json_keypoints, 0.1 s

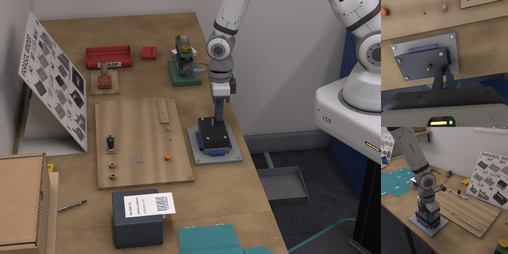R 325 -306 58, -1 0 -100, -55 -84 0, 8. Base. Camera 1316 889 1020, -50 -67 -54, -80 60 0
{"arm": {"points": [325.7, -307.0, 178.0, 332.8, -294.7, 58.0, 317.4, -318.2, 58.0]}, "base": [0.0, 0.0, 0.000]}

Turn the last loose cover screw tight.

{"arm": {"points": [325.7, -307.1, 176.8, 337.8, -289.1, 56.9, 312.4, -323.8, 56.8]}, "base": [-0.2, 0.0, 0.000]}
